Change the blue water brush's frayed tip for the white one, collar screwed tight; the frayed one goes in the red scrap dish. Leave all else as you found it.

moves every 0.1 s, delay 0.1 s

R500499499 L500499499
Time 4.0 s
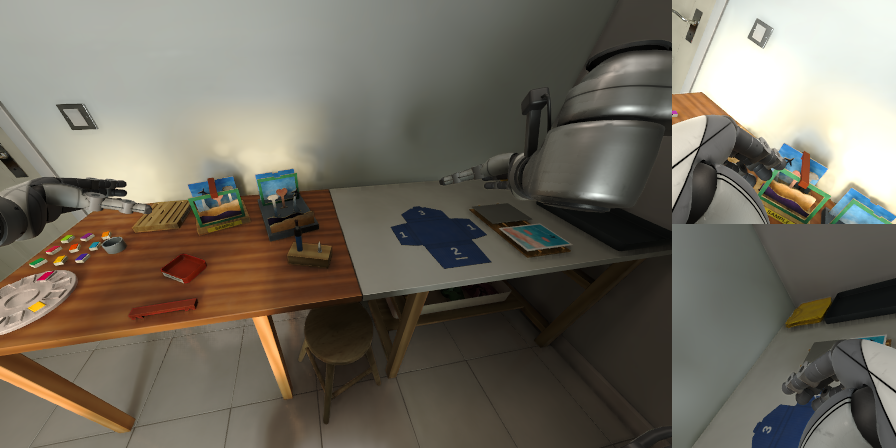C536 R566545357461549578591509539104t509490633i525612635m507613635r489613631e636507269 L404548342553543573582497442104t509510633i525388635m506387635r489387631e358596258

R500498499 L500498499
R500494499e499493500 L500494499e500495500
R500488498e499487500 L500488499e501489500
R501482498e499480501 L500482498e501483500
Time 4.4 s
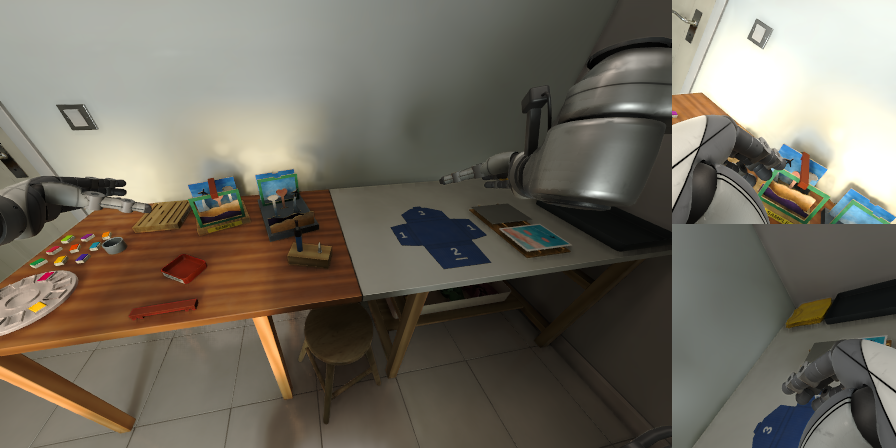C536 R566544357461549578591510539104t509490633i525612635m507613635r489613631e636507269 L404548342553543573582497442104t509510633i525388635m506387635r489387631e358596258

R501477498e499477500 L500477498e501479500
R500473499e499476500 L501473499e499474502
R500472499e499477500 L500472499e499473503
R500475499e499477500 L500475499e500477502
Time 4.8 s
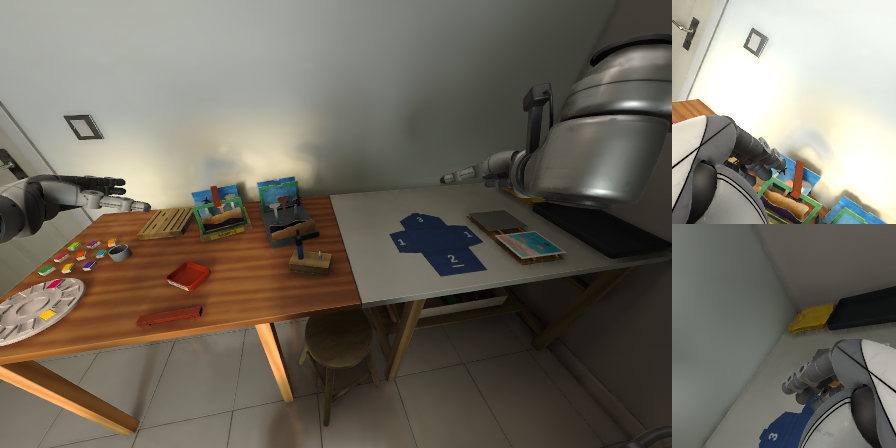C536 R566543357461549578591510539104t509490633i525612635m507613635r489613631e636508269 L404547342553543573582497443104t509510633i525388635m506387635r489387631e358594259

R501477499e499477500 L500477499e501479501
R501478499e499477500 L501478499e501479500
R500477499e499476500 L501477499e500478500
R500478499e498476501 L500478498e500479500
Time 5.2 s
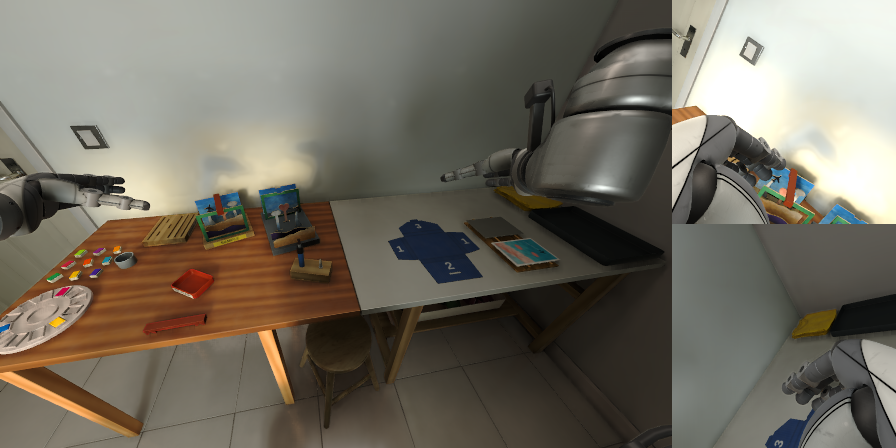C536 R566543357461549578591510539104t509490633i525612635m507613635r489613631e636509269 L404547342553543573582497442104t509510633i525388635m506387635r489387631e358595259

R500478498e499477500 L500478498e500480500
R500479498e499478500 L500479499e501481500
R501478499e499478501 L500478499e501480501
R501478499e499477501 L500478499e501479500
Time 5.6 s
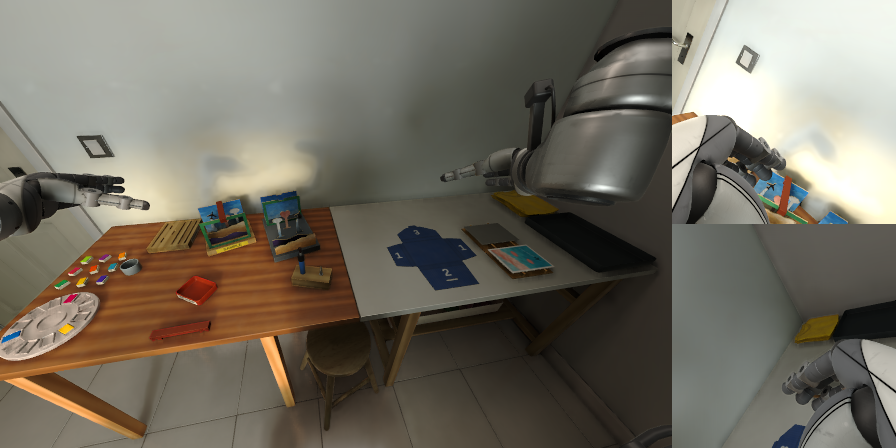C536 R566543357461549578591510539104t509490633i525612635m507613635r489613631e636509269 L404546342553543573582497442104t509510633i525388635m506387635r489387631e358595259

R500478499e499475501 L501477499e500479500
R500477498e498475500 L501477499e500478500
R500477498e499476500 L500477498e500479500
R501477499e499477500 L500477498e500479500
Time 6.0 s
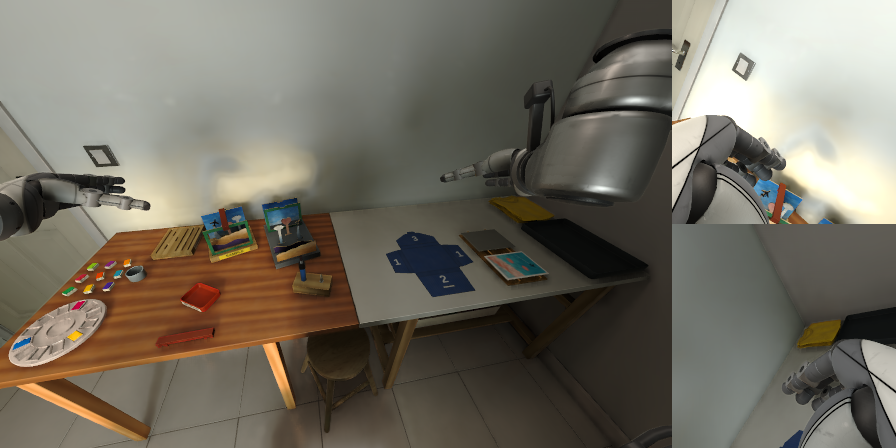C536 R566543357461549578591510539104t509490633i525612635m507613635r489613631e636509269 L404547342553543573582497442104t509510633i525388635m506387635r489387631e358595259

R501479499e499477501 L500479499e501480500
R500479499e498476501 L500479499e501481499
R500482498e498475501 L500482499e502483498
R500486498e498479501 L500487498e502487497
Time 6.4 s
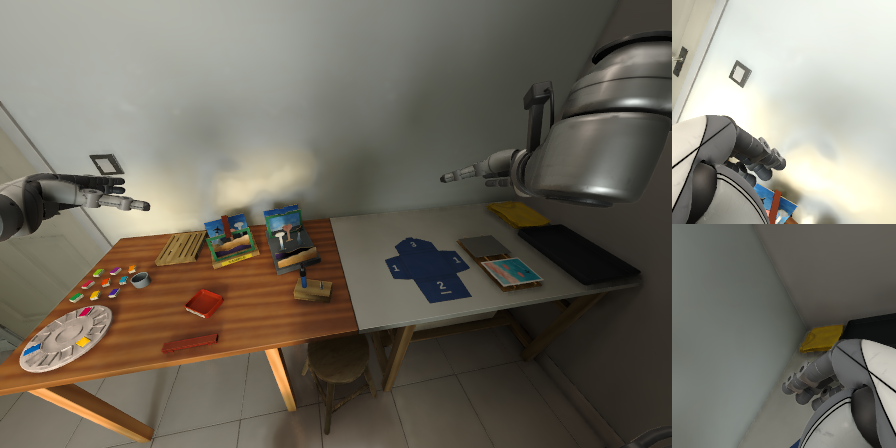C536 R566543357461549578591510539104t509490633i525612635m507613635r489613631e636509269 L404547342553543573582497442104t509510633i525388635m506387635r489387631e358596258

R500492498e498488501 L500493498
R500497499e498495501 L500497499
hold
hold
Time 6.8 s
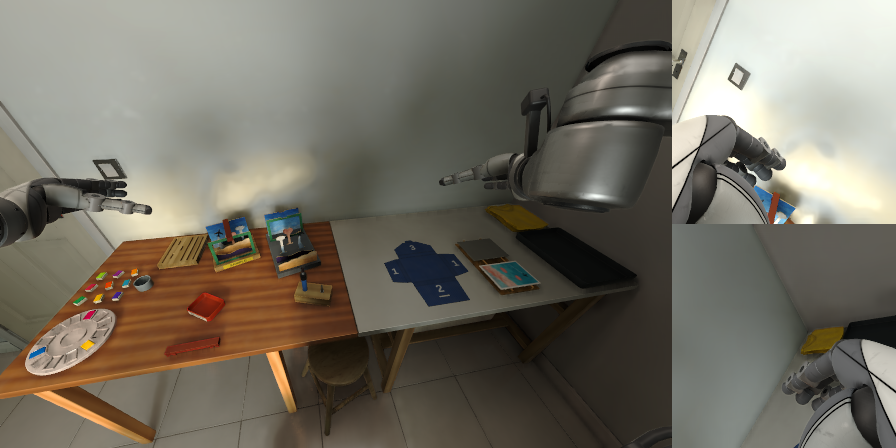C536 R566545357461549578591509539104t509490633i525612635m507613635r489613631e636507269 L404549342553543573582497442104t509510633i525388635m506387635r489387631e358596258

hold
hold
B504503502
B512509506
B525518513
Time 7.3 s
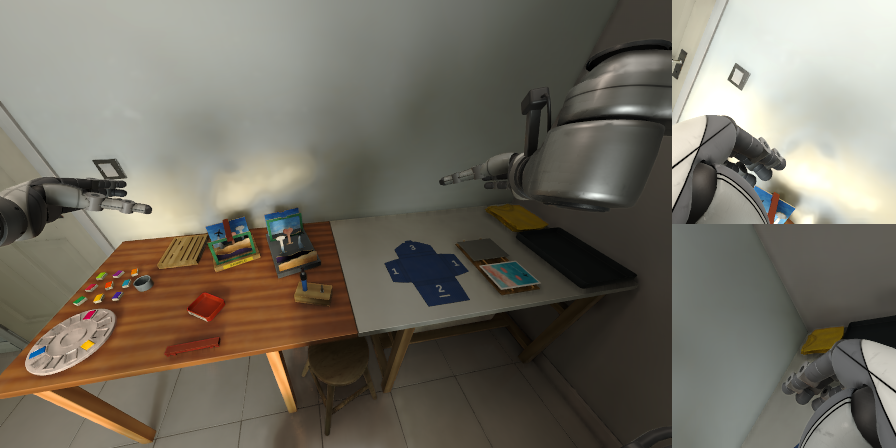C536 R565545357461549578591510539104t509490633i525612635m507613635r489613631e634507271 L404548342553543573582497442104t509510633i525388635m506387635r489387631e356596259

B536526519
B544533523
B548537525
B549537526
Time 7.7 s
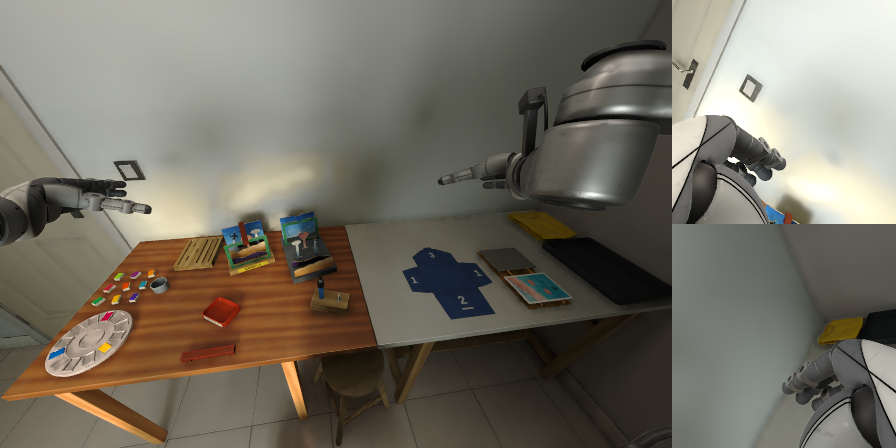C536 R565545358461549578591510540104t509490633i525612635m507613635r489613631e634506270 L403548343553543573582497443104t509510633i525388635m506387635r489387631e357596258

B546534524
B539529520
B529522515
B517513509
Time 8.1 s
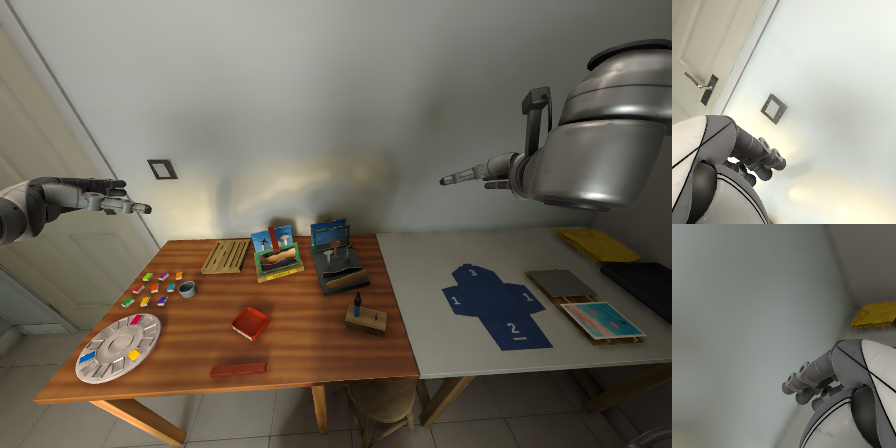C536 R566545357461549578591509539104t509490633i525612635m507613635r489613631e637508268 L404549342553543573582497442104t509510633i525388635m506387635r489387631e359596257

hold
hold
hold
hold
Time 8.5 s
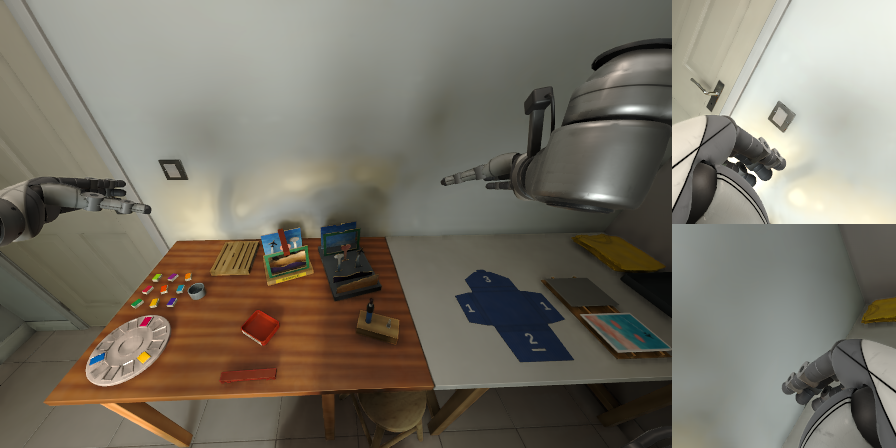C536 R566544356461549578591510539104t509490633i525612635m507613635r489613631e636508269 L404548341553543573582497442104t509510633i525388635m506387635r489387631e358596258

hold
hold
hold
hold
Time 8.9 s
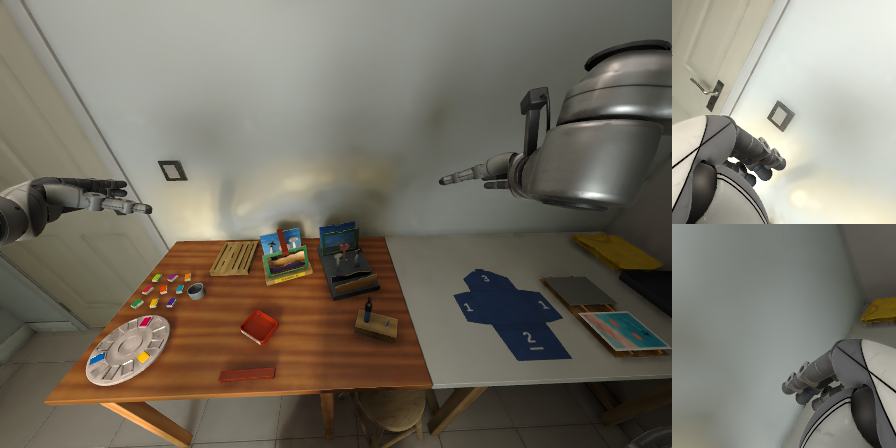C536 R566545357461549578591510539104t509490633i525612635m507613635r489613631e636507269 L404549342553543573582497442104t509510633i525388635m506387635r489387631e359596258

hold
hold
hold
Li499500500m500505500r500501500
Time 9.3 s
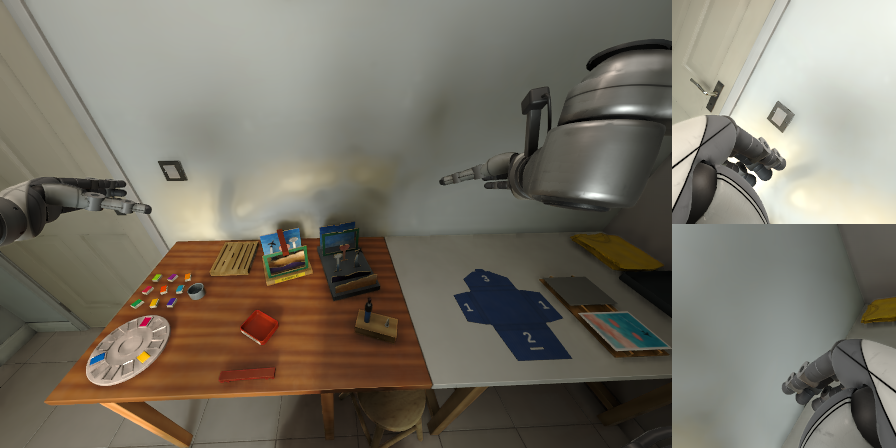C536 R566545357461549578591510539104t509490633i525612635m507613635r489613631e636507269 L404548342553543573582497442104t509510633i525388635m506387635r489387631e358596258

Li496500500m499530495r499519501
Li494500500m499557473r499551488
Li493500500m500554455r500565456
Lm501530454r501545447
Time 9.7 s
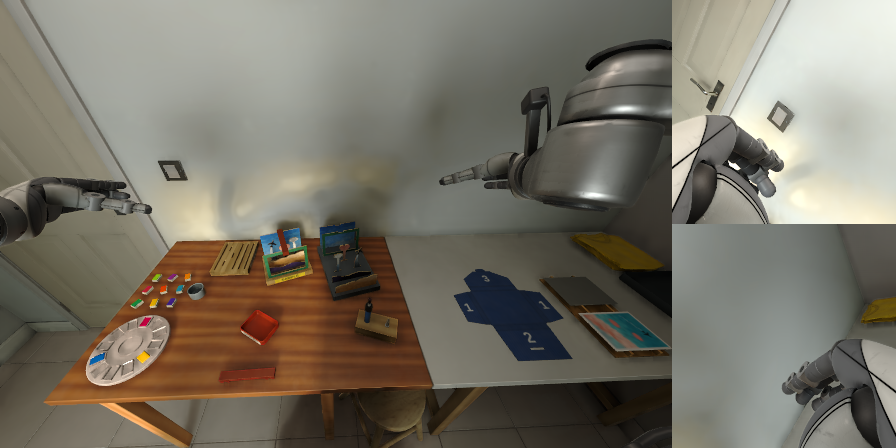C536 R566545357461549578591510539104t509490633i525612635m507613635r489613631e636507269 L404548342553543573582497442089t509510633i521388635m506422627r488412631e358596258

Lm501509473r502516460
Lr501502484
Lm500501497r501501493
Lr500499495
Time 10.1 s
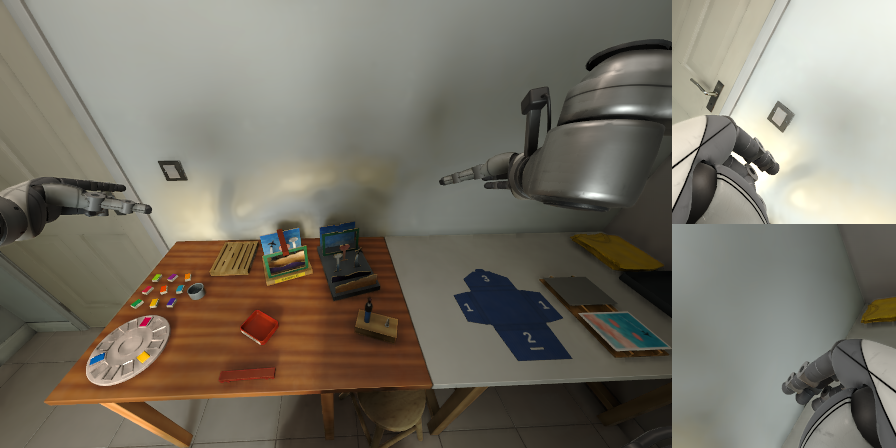C536 R566545357461549578591510539104t509490633i525612635m507613635r489613631e636507269 L404548342553543573582497442074t509510633i517388634m506453582r489457576e358596258

hold
hold
hold
Rr500496501
Rr499475498
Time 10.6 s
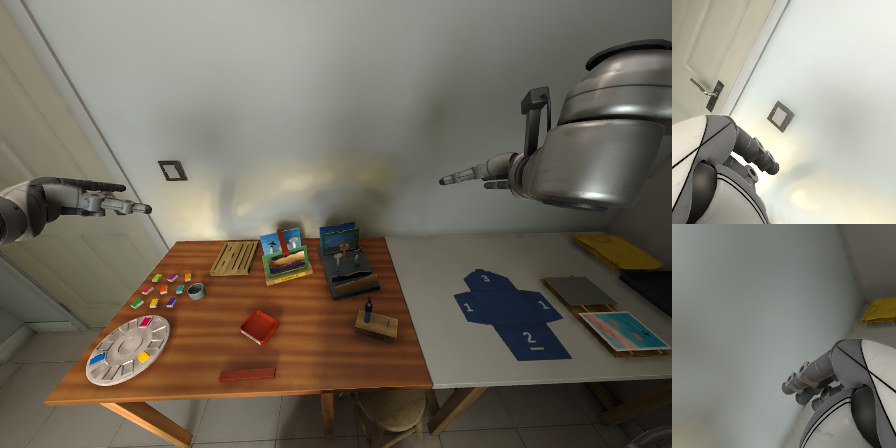C536 R566545357461549578591510539104t509490633i525612635m507613635r489612632e636507269 L404548342553543573582497442073t509510633i517388634m506453581r489456571e358596258

Ri501500500r499439478
Rr500438450
Rr502464446
Rr502491465
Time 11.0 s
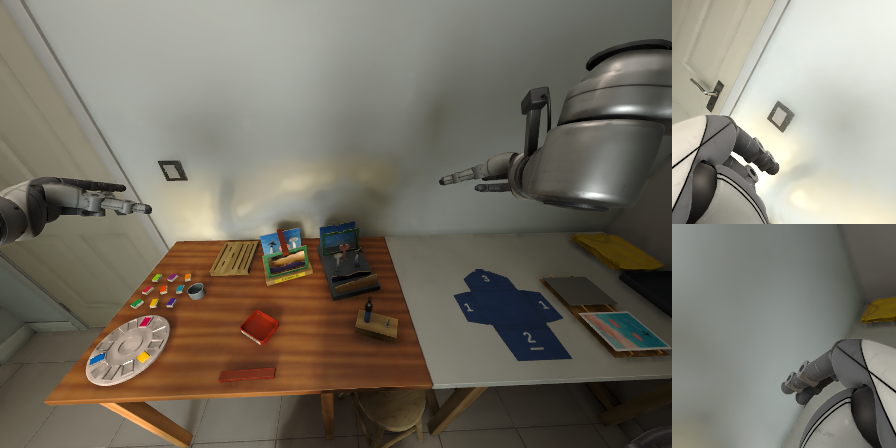C536 R566545357461549578591510539104t509490633i526612635m507613635r488543585e636507269 L404548342553543573582497442073t509510633i517388634m506453581r489456571e358596258

Rr501501489
Rr500500496
hold
hold
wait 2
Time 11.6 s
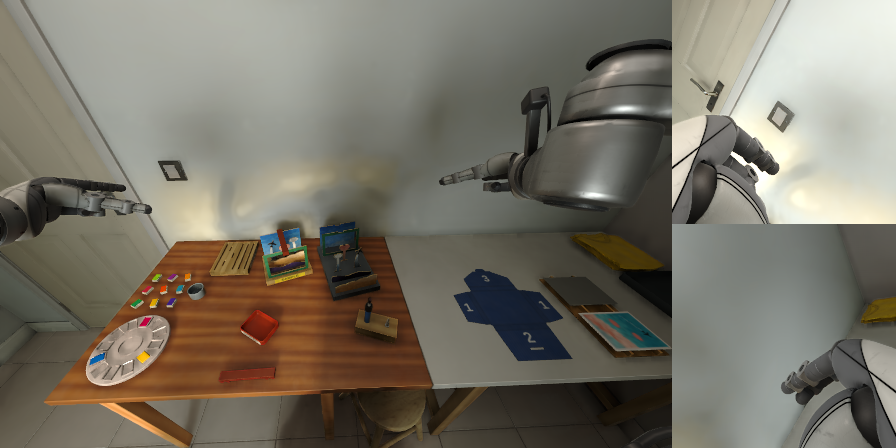C536 R566545357461549578591510539104t509490633i526612635m507613635r489543572e636507269 L404548342553543573582497442073t509510633i517388634m506453581r489456571e358596258

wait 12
R499501498500500501500
R497505496498499504500
R492511494495498509500
R486517490492497516500e505507499
R480521486489496523500e507510498
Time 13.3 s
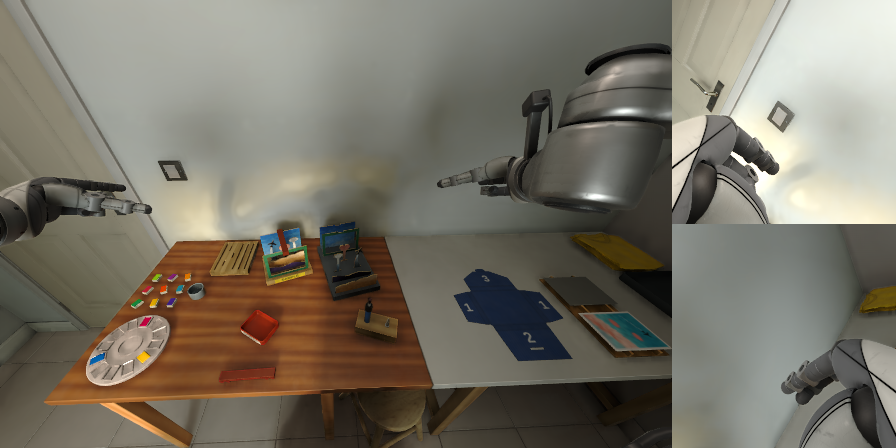C536 R564547356457549576590516540104t509490633i526612635m507613635r489543572e636508269 L404548342553543573582497442073t509510633i517388634m506453581r489456571e358596258

R472523481487495529500e509516498
R465522477484495535500e510519499
R458518473480496542500e512524500
R452509470476497549500e512528502
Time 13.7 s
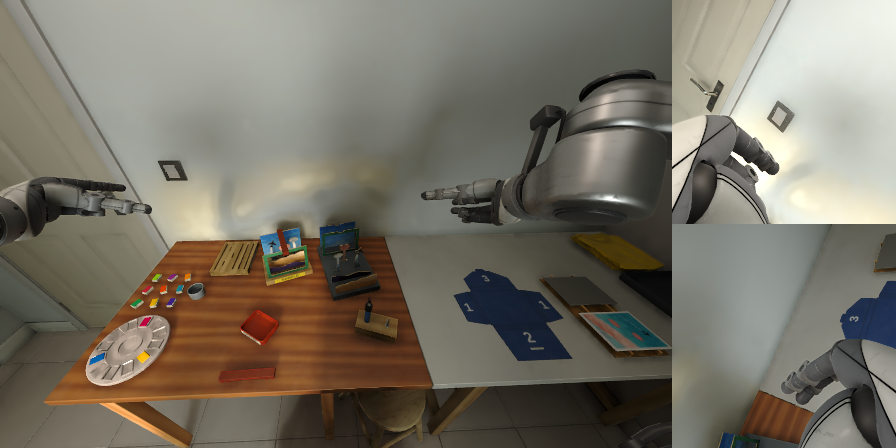C536 R549557348432537563569563536104t509490633i526612635m507613635r489543572e640516269 L404548342553543573582497442073t509510633i517388634m506453581r489456571e358596258

R449497469473499555500e511532504
R449483471469502559500e512536508
R453469476465504563500e510539511
R462457486460507566500
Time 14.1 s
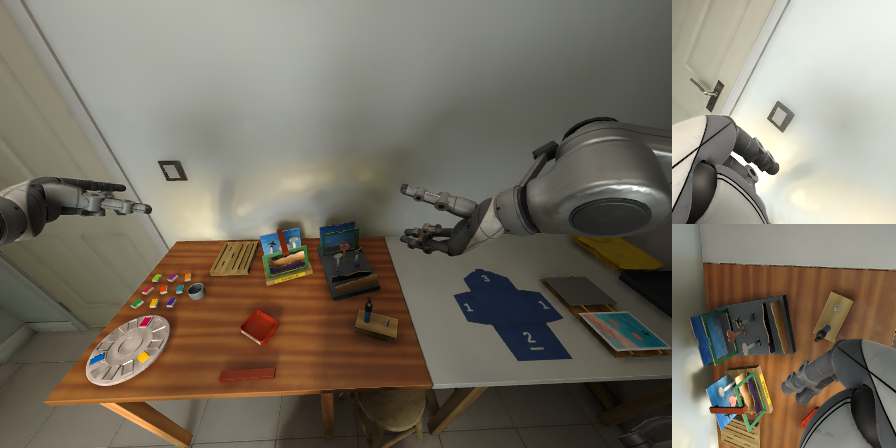C536 R530555337418505557511599507104t509490633i526612635m506613635r489543572e644525270 L404548342553543573582497442073t509510633i517388634m506453581r489456571e358596258

R475452500456509566500
R487453515452511565500e502548524
R499462530448514564500
R507478544444516560500
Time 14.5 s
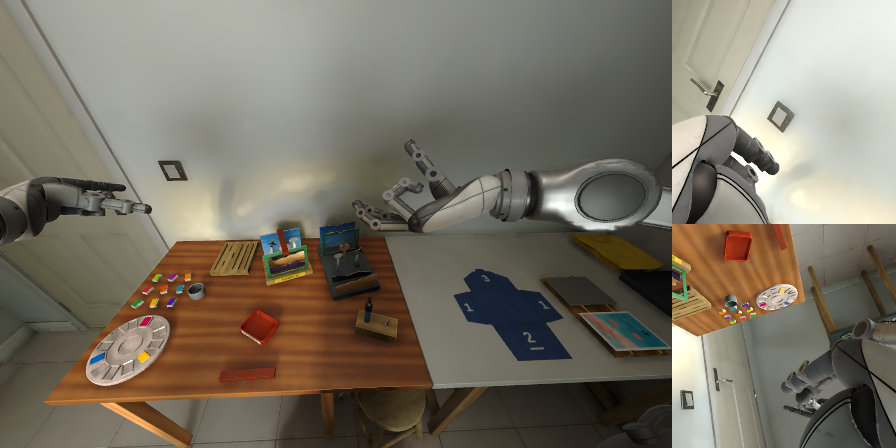C536 R519535337440477576427556459104t509490633i526612635m506613635r489543572e646539276 L404548342553543573582497443073t509510633i517388634m506453581r489456571e358596258

R511500552442517555500e491544533
R511523555441519549500e486539536
R507547551441521541500e482535536
R502565542442522533500e482528534
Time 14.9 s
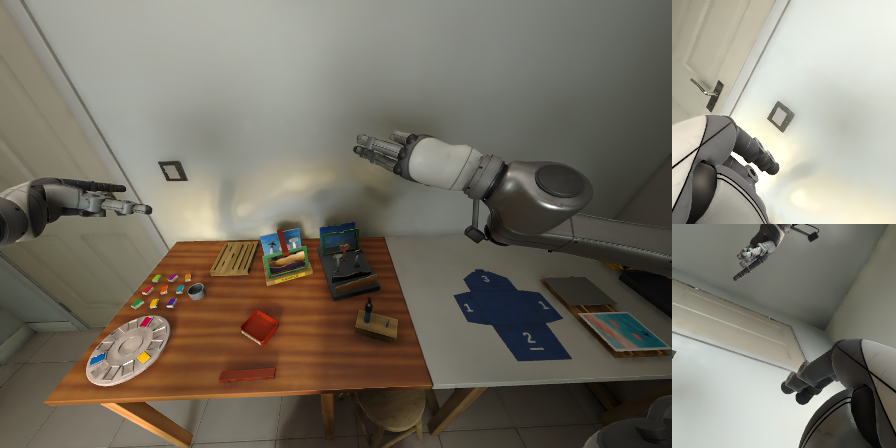C536 R524536359469515594413456478104t509490633i526612635m506613635r489543572e642554288 L404549342553543573582497443073t509510633i517388634m506453581r489456571e358596257

R497578528444522525500e480522533
R494584513447522517500e479518532
R492584499452521509500e478515531
R493580488457519503500e477510529
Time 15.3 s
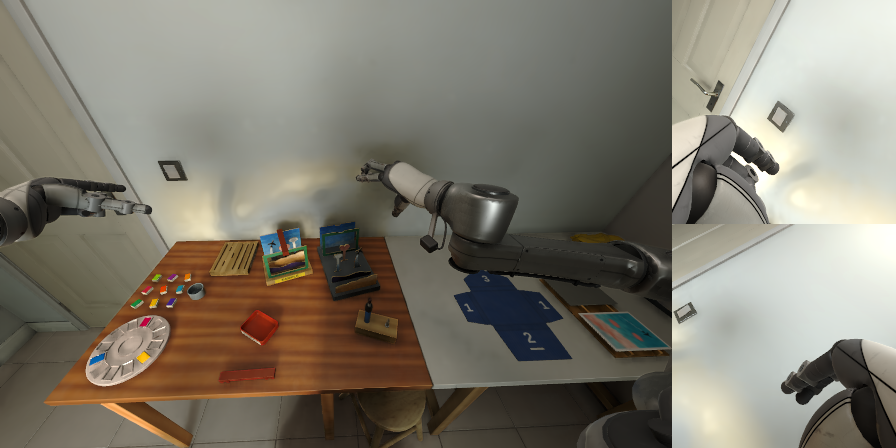C536 R524569371478572565441437550104t509490633i526612635m506613635r489543572e635563301 L404548342553543573582497443073t509510633i517388634m506453581r489456571e358596257

R496572480463517498500e478506526
R499561475469515494500e480504523
R501548474475513492500e482501521
R503537477480510492500e484500517
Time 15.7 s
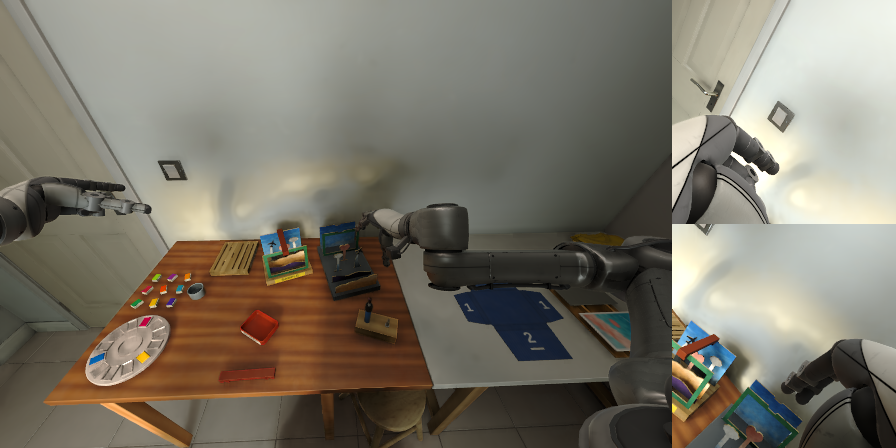C536 R523600363489597523459475588104t509490633i526612635m506613635r489543572e627567311 L404548342553543573582497443073t509510633i517388634m506453581r489456571e358596257

R504527481485507493500e489500512
R503516487491504495500
R502507492496502497500
R501501497498501499500
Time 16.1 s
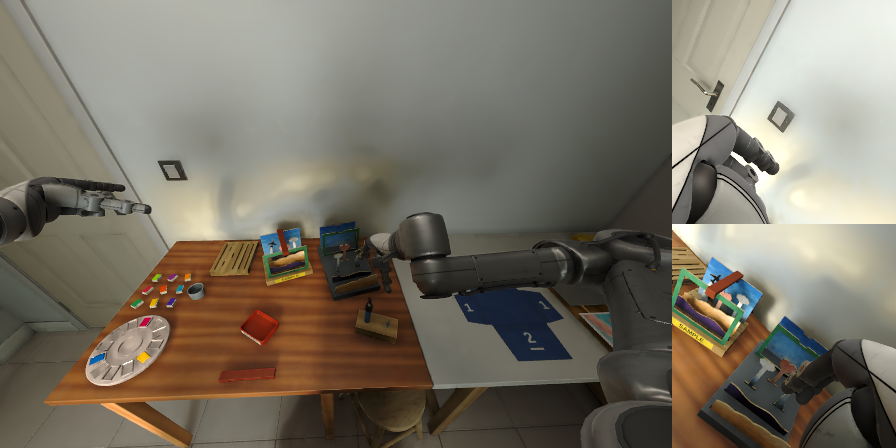C536 R525613354499600501468498595104t509490633i526612635m506613635r489543572e622567316 L404548342553543573582497443073t509510633i517388634m506453581r489456571e358596257

hold
hold
hold
hold
hold
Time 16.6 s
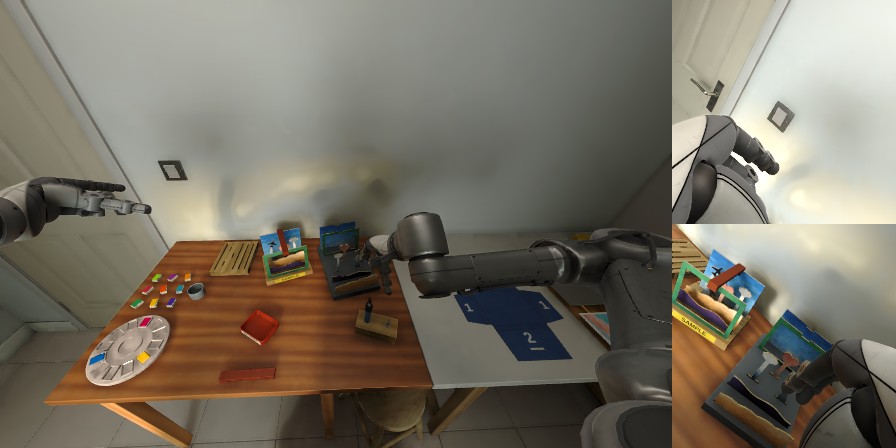C536 R525613353500600499469501595104t509490633i526612635m506613635r489543572e622567316 L404548342553543573582497442073t509510633i517388634m506453581r489456571e358596257

Re498507500
R501499498
hold
hold
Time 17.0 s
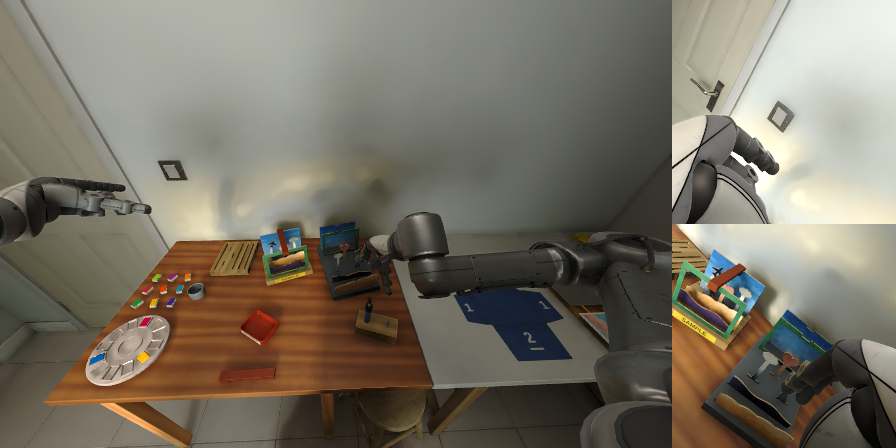C536 R525613353500600500469500595104t509490633i526612635m506613635r489543572e622569316 L404548342553543573582497442073t509510633i517388634m506453581r489456571e358596257

R500499499
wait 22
R501500499t501505501i500496501m500496500 L507506500500502500500t501495501i500508502
R501501499t501509501i500493501m500493500 L515513501500504501500t502491501i500512502
R501502499t502511500i500490500m500490500 L525523503500507502500t502489501i500513501
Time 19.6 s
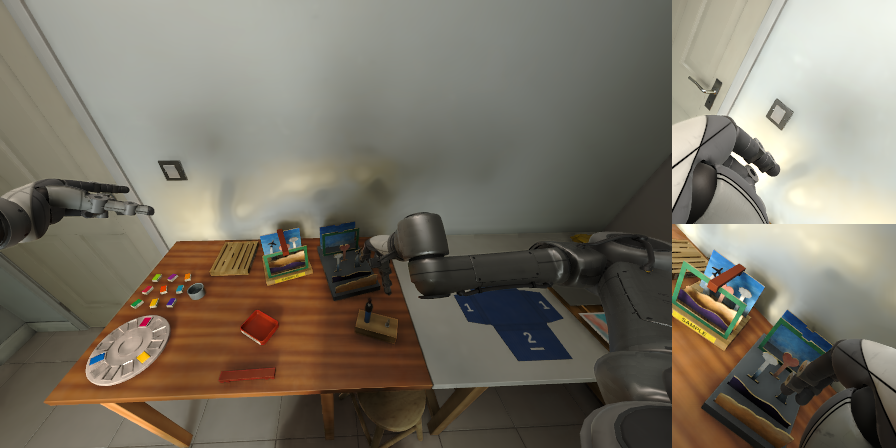C536 R525613353500600500469500595097t509495634i526608636m506609635r489543572e622569316 L407551342555543572580497440064t509505634i517395636m506453581r489456571e359598257

R500502499t502510500i500490500m500490500 L533531504499510502500t502490500i500511500e514524499
R500503499t502509500i500491499m500490500 L541539505499512502500t502491500i500509500e519531498
R500503499t502509500i500491500m500490500 L546543506499513503500t502491500i500509500e521532497
R501504499t502510500i500490500m500489500 L548546506499514503500t502490500i500510500e522531495
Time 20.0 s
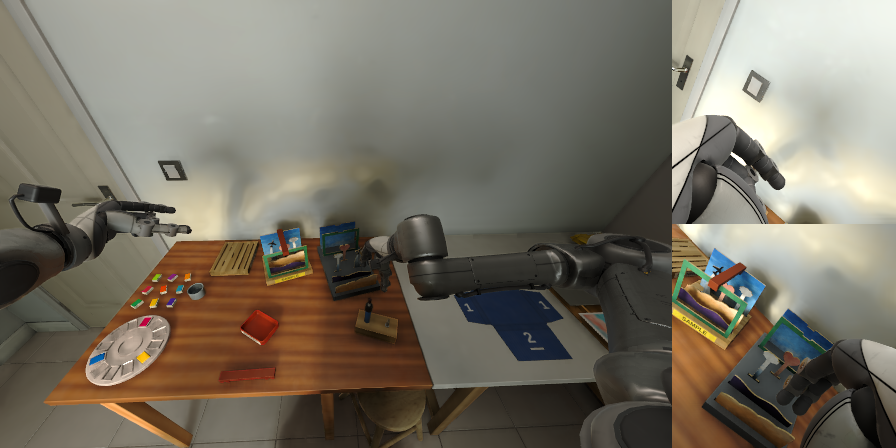C536 R525615353500600500469500595075t511506634i526596635m506597635r489543572e621570316 L421564344562546563572499430047t511494634i517407636m506453581r489456571e364606257

R501504499t502511500i500489500m500489500 L548547506499515503500t502490500i500510500e522530495
R501505499t502510500i500489500m500489500 L548547506499515503500t502491500i500510500e522528495
R500505499501500500500t502509500i500489500m500489500 L548546506499514503500t501491500i499505500e522525497
R500505499t501509500i500490500m500489500 L549547506499514503500t500502500e522522498
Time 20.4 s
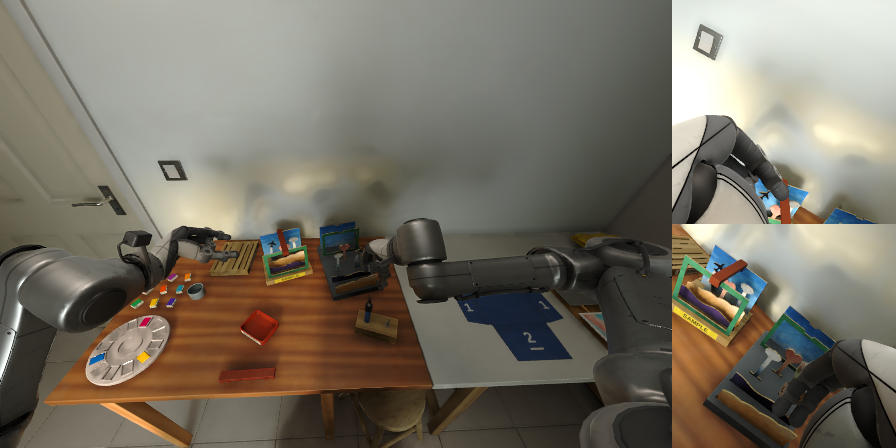C536 R525617353500600500469500595048t513519634i526582636m506583635r489543572e621571315 L441584347572550549556501417029t513482634i517420636m507453581r489456571e373618255

R500505499t501507500i500495500m500495500 L549547507499514503500t500492498i501514497m500500498r500500499e521520500
R500505499t500502500i500496500m500496500 L548547507499515503500t500501500i500502500m500499500r500501500e521517502
R500505499t500502500 L548547507499515503500t501497500i500499500
R500505499t500507499i499495499m500495499r500500499 L548548507499514503500t500499501m500500501
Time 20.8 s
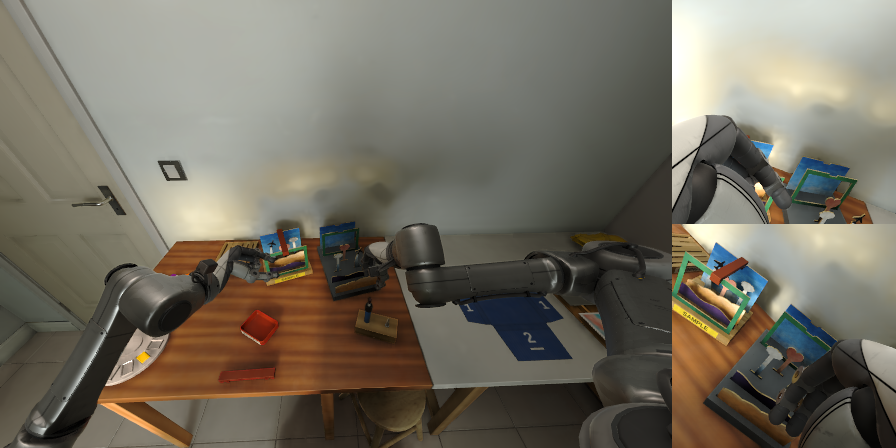C536 R525619353500600500469500595033t515526634i526574636m506575635r489543572e621573315 L461604349578554532537501407023t514478634i517426635m507453580r489457571e382626255

R500504499t500500501i500499500m501499500r501500500 L548547507499514503500
R499504498t500500501i500501500 L548547507499514503500e521508513
R499503498t500498500 L548547508499514503500e522506516
R500503499m500501500 L548547508499514503500e522504520
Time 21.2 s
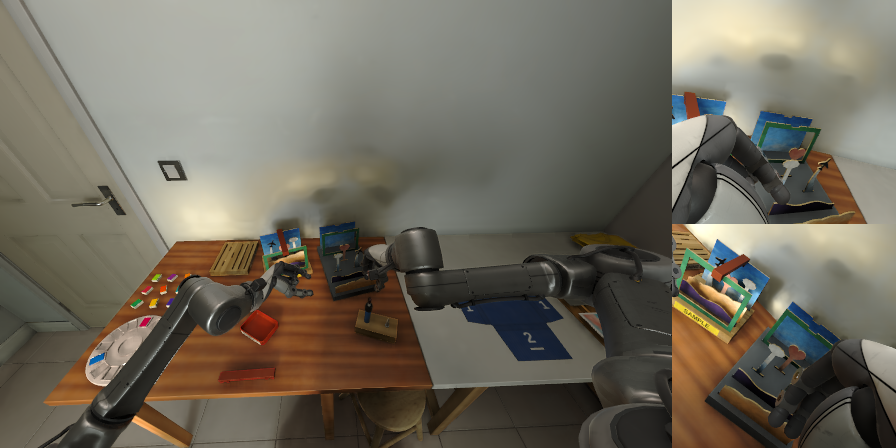C536 R525622353500600500469500595029t515528635i525573635m507573635r490543571e621575315 L484626352581558513515501401022t514476634i516423635m507453580r489457571e393631260

R500502499r499500500 L547545507499513503500e522501523
R500502499 L541540506499512502500e521500522
R499501499 L535534505500510502500
R499501498 L524524504500507502500
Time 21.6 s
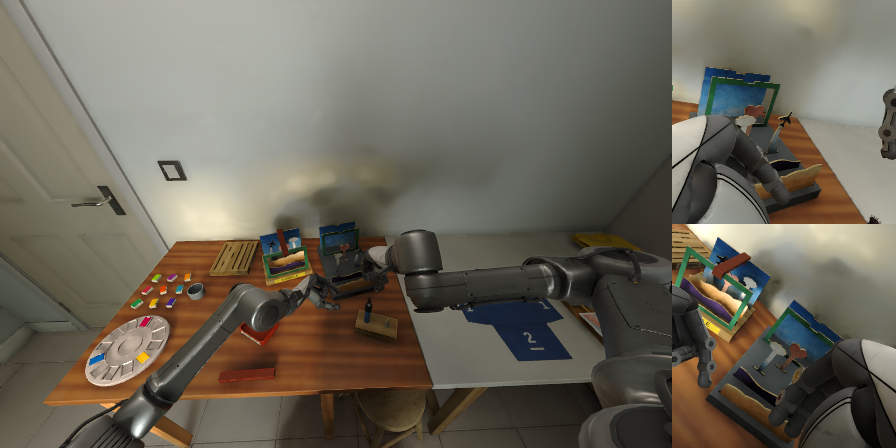C536 R525623353500600500469500595030t515528634i526574635m507574635r489543571e621575314 L502643354580560498498500400022t514476634i516423635m507453580r489457571e401631268

R499500498 L515516503500505502500
L507507501
hold
L499499499
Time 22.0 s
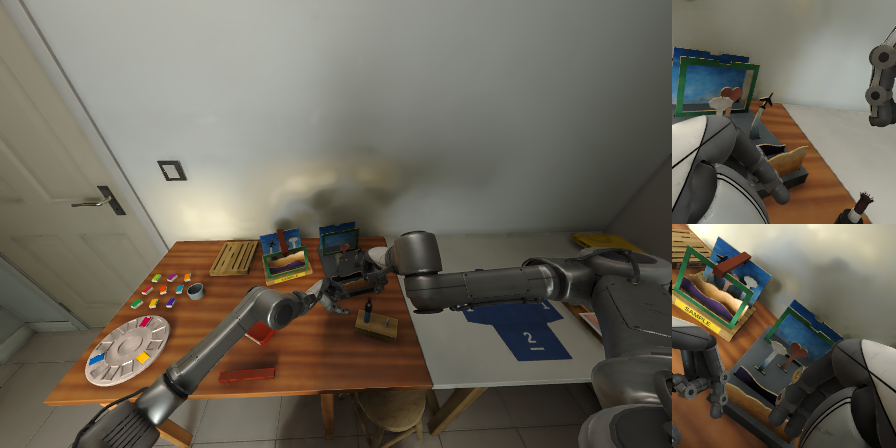C536 R524623353500600500469500595030t515528634i526574635m507574635r489543571e621576314 L507648354578562495493500400022t514476634i516423635m507453580r489457571e404631271

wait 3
R499499499 L499498499
L498498498
hold
hold
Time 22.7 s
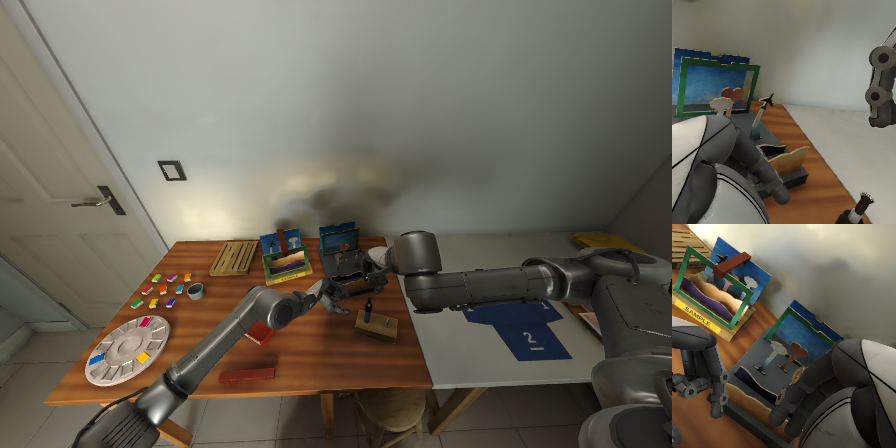C536 R524623353500600500469500595030t515528634i526574635m507574635r489543571e621576314 L506648355578562495493500400022t514476634i516423635m507453580r489457571e403631271

hold
R499503498 L505504499t500498500
R499507498 L511509498t501491499i501507499m500500499r500499499
R499511498 L517515497500500499500t501497500i500501500m500499500r500499500
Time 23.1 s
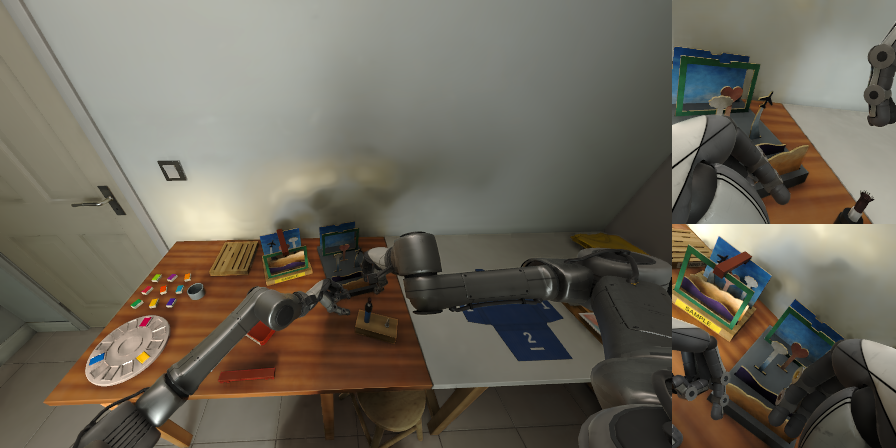C536 R524624353500600500469500595030t515528634i526574635m507574635r489543571e621576314 L508649354578562495493500400021t514475634i517423635m507453580r489457571e404631271

R499513498 L520518497t500495499i500504499m500499500
R499516498 L520517497t499503500i499499500m500500501
R498518498 L517514497
R498516498 L515513497e516506499
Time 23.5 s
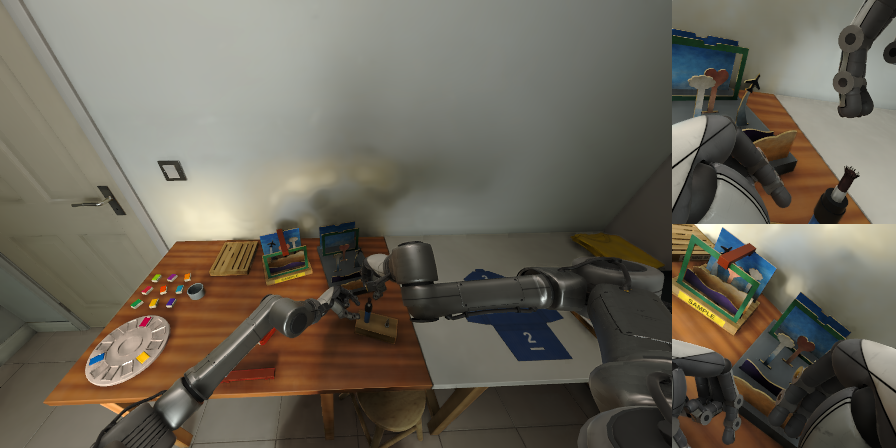C536 R524630353500600500469500595030t515528634i526574635m507574635r489543571e620580313 L516656354579561494493500400016t515472634i517426635m507453580r489456571e410633271

R499513498 L514511498t500501500
R499509498 L513510498
R499506498 L511507498
R499503498 L505504498
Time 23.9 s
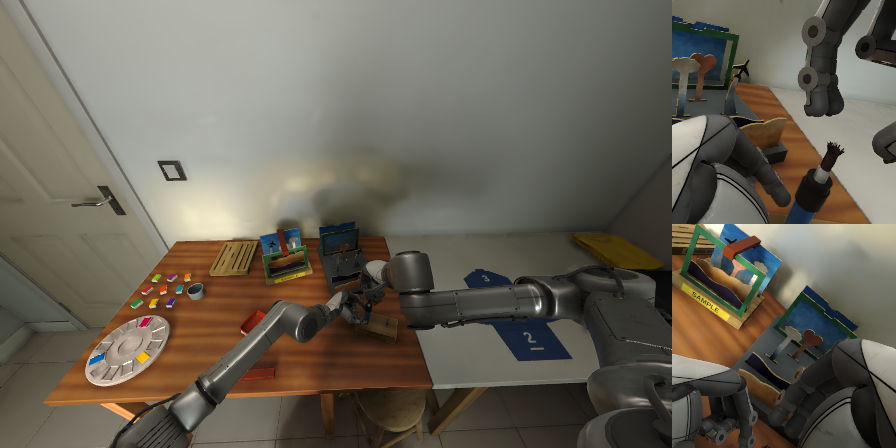C536 R524635353500600500469500595030t515528634i526574635m507574635r489543571e620584312 L522661353579561495493500400018t515473634i516425635m507453581r489456571e416635271

hold
L500499499
L500499499
R499500499 Lt500499500
R499502499t500503500i500498500m500498500r500500499 Li500499500
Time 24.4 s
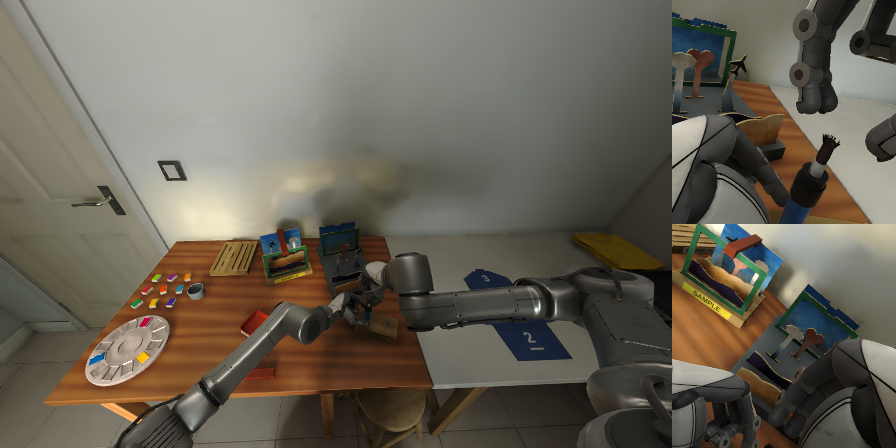C536 R524636352500600500469500595030t515528634i526574635m507574635r489543571e620585311 L523662353579561495493500400018t515473634i516425635m507453581r489456571e417636271

R499506499t500501500i500499500m500499500r501500500 Lt501491498i501508498m500500498r500500499
R500510499 L500499499500500501500t500499500i500500501m500500499r500501500
R500514499t500499500i500501500m500501500 Lt500498501i499502501
R500515499 Lt500500501i499501501m500500501
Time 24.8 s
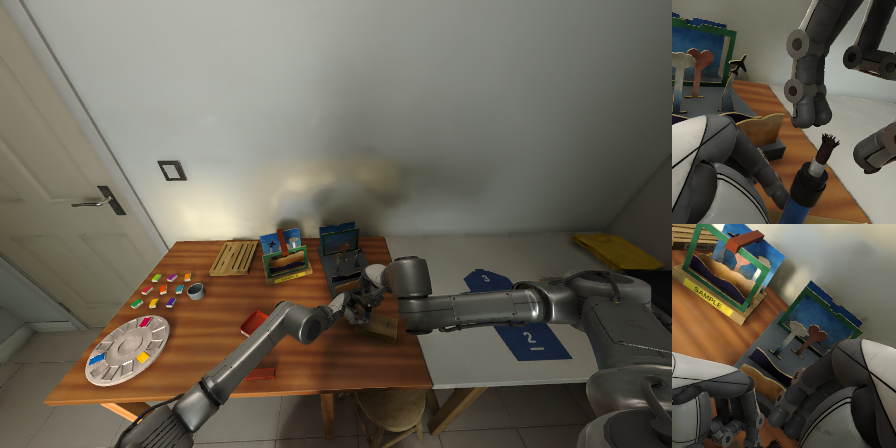C536 R524640353500600500469500595028t515529634i525573635m507573635r490543571e619587311 L523662353578562495493500400013t515469633i517427635m507453579r489457571e418636271

R499515499r499500500 Lt500497501i500506500
R499514499 Lt501495500i501506500
R499512499 Lt501491498i502509498m500500499r500499499
R500511499e499503499 Lt502478492i503522492m500500497r500500497
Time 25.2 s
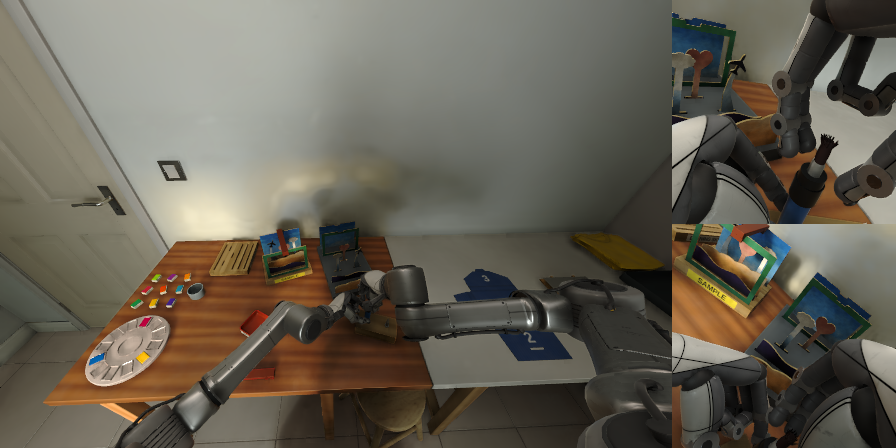C536 R524646353500600500469500595029t515528634i526573635m507573635r489543571e619591309 L523662353578562495493500400007t516466634i517433636m507453580r489457571e418636271

R499510499t500501500i500498500m500498500 L499499498t501492498i501509498m500499500r500499500
R499508499t501504500i500495500m500495500 Lt502478492i504523491m500500498r500500498
R499507498t501507500i500495500 Lt504463482i507537480m500500497r500500497
Rt501503500i500495500m500495500 Lt505459479i508540477r500500497
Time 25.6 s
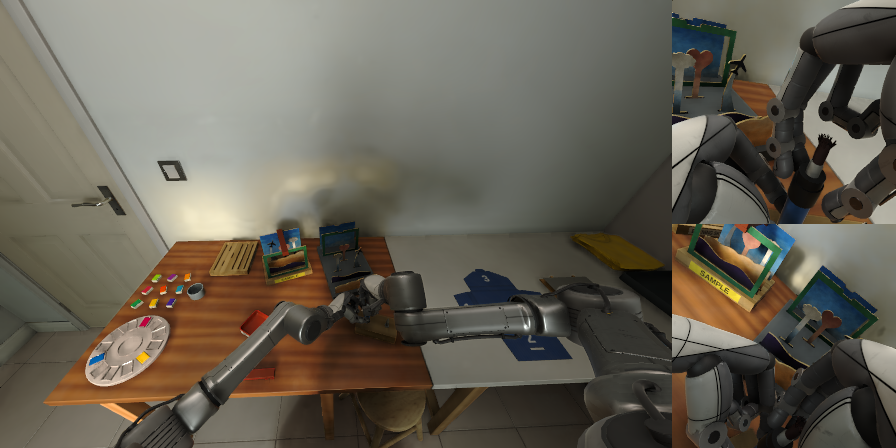C536 R524650353500600500469500595023t515531634i526570635m507570635r489543571e618593308 L523662353578562495493500400004t516464634i517435635m507453578r489456569e418636271

Rt500503500i500495500m500495500 Lt505459479m500500497r500500497
Rt500503500i500499500 Lt505460479i508540477m500500497r500500497
R500499499500498500500t500499500i500499500m500499500 Lt505460479m500500497
R500499499500492500500t501515495i499491497m499493496r500500498 Lt505460479m500500497r500499497
